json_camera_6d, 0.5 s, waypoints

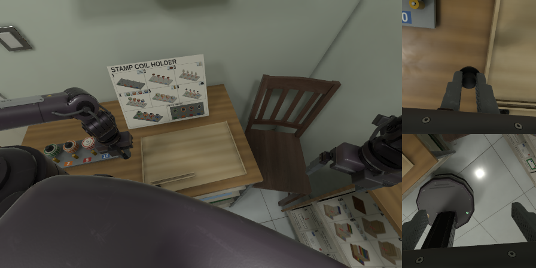R 344 114 438, 0 53 85, 93 32 -20, 110. L -301 81 674, 0 53 85, 98 -19 12, 17. Base. Head 22 58. Camera 725, 0 -53 -85
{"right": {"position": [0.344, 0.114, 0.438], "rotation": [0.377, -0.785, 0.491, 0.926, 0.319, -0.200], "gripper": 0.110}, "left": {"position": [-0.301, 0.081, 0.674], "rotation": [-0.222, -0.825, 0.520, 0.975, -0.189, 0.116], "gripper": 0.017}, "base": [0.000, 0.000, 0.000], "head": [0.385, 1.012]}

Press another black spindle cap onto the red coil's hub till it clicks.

{"right": {"position": [0.344, 0.114, 0.438], "rotation": [0.377, -0.786, 0.490, 0.926, 0.320, -0.200], "gripper": 0.110}, "left": {"position": [-0.490, 0.016, 0.721], "rotation": [-0.222, -0.826, 0.519, 0.975, -0.187, 0.119], "gripper": 0.000}, "base": [0.000, 0.000, 0.000], "head": [0.386, 1.012]}
